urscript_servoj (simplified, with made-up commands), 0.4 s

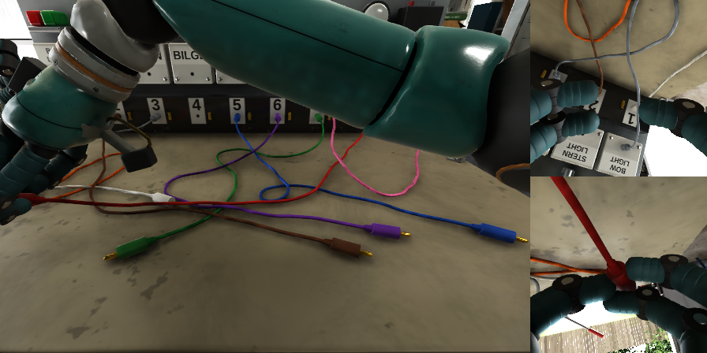R joints 79 8 -50 84 69 -70 -104, 394 249 55, -16 66 -74, -99 -5 16, 0, tips 0 -11 130, 12 12 131, -12 -4 128. L joints 120 104 -114 135 43 -48 11, 503 336 130, 67 0 -74, -26 93 -24, 26, tips 0 22 130, 12 -21 130, -12 -21 130. Torso joints 415. Base. Head 0 29. Camera 191 0 192, 88 0 -48, 0 -100 0
right: servoj([1.3749, 0.1360, -0.8716, 1.4705, 1.2030, -1.2271, -1.8155])
right: rq_move(255)
right: set_thumb([0.000, -0.011, 0.130])
right: set_index([0.012, 0.012, 0.131])
right: set_middle([-0.012, -0.004, 0.128])
left: servoj([2.0983, 1.8103, -1.9869, 2.3609, 0.7455, -0.8367, 0.1871])
left: rq_move(203)
left: set_thumb([0.000, 0.022, 0.130])
left: set_index([0.012, -0.021, 0.130])
left: set_middle([-0.012, -0.021, 0.130])
set_torso([0.415])
set_base([0.000, 0.000, 0.0000])
set_head([-0.0012, 0.4994])

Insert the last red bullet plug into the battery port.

right: servoj([1.3508, 0.2235, -0.8386, 1.5623, 1.2142, -1.2541, -1.7861])
right: set_thumb([0.000, 0.001, 0.122])
right: set_index([0.012, -0.003, 0.122])
right: set_middle([-0.012, -0.009, 0.124])
left: set_index([0.012, -0.022, 0.130])
